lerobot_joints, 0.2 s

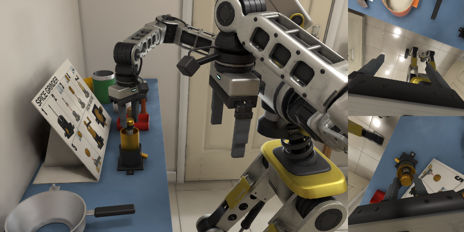R joints 107 34 -103 99 -76 85 -68, 446 -124 158, 0 0 -100, 75 66 0, 37. L joints 134 68 -91 122 -54 113 -119, 283 272 320, 0 0 -100, 0 -100 0, 110. Torso joints 342. Base. Camera 466 743 589, -16 -89 -43, -99 17 2
{"right_j1.pos": 107.1, "right_j2.pos": 33.7, "right_j3.pos": -102.8, "right_j4.pos": 98.9, "right_j5.pos": -76.4, "right_j6.pos": 84.9, "right_j7.pos": -68.2, "right_grip.pos": 34, "left_j1.pos": 133.8, "left_j2.pos": 68.5, "left_j3.pos": -91.5, "left_j4.pos": 122.0, "left_j5.pos": -53.6, "left_j6.pos": 113.2, "left_j7.pos": -118.9, "left_grip.pos": 100, "t1.pos": 342.0, "forward.pos": 0.0, "left.pos": 0.0, "turn_left.pos": 0.0}

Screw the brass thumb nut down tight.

{"right_j1.pos": 105.4, "right_j2.pos": 34.0, "right_j3.pos": -100.5, "right_j4.pos": 99.0, "right_j5.pos": -77.7, "right_j6.pos": 86.4, "right_j7.pos": -97.3, "right_grip.pos": 34, "left_j1.pos": 133.7, "left_j2.pos": 68.5, "left_j3.pos": -91.5, "left_j4.pos": 122.0, "left_j5.pos": -53.6, "left_j6.pos": 113.2, "left_j7.pos": -118.9, "left_grip.pos": 100, "t1.pos": 342.1, "forward.pos": -0.1, "left.pos": -0.1, "turn_left.pos": 0.0}
